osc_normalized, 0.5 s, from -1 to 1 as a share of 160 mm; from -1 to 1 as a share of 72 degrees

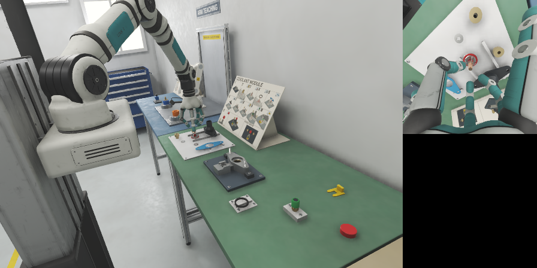R 456 463 89, 0 -1 -100, 100 4 0, 37, tips 0 -26 146, 112 -37 129, 15 22 147, -16 22 147, -112 -36 130. Base. Camera 161 -628 515, 27 88 -40, 94 -33 -11

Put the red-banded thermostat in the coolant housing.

[0.004, 0.000, -0.058, 0.001, -0.003, -0.003, 0.63, 0.000, 0.026, 0.000, 0.000, 0.000, 0.000, -0.015, -0.019, 0.000, 0.012, -0.015, 0.000, 0.000, 0.000, 0.000, 0.000, 0.000, 0.000]
